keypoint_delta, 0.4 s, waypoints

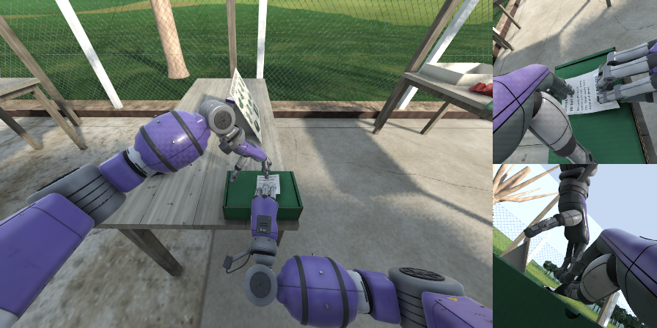R 48 406 300, 17 42 89, 0 -90 43, 5, tips 16 38 125, 23 58 127, 5 58 126, -13 61 121. L 12 385 353, -11 99 -11, -93 -14 -33, 96, tips 15 12 123, 21 -105 125, 4 -106 125, -12 -106 122. Base. Head 0 43. Camera 1290, 0 68 73, 100 0 0

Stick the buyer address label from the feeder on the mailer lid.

R505500500491500502490500502t500500500i500501500m500501500 L500512500t500500500i500499499m500500500 B500500500
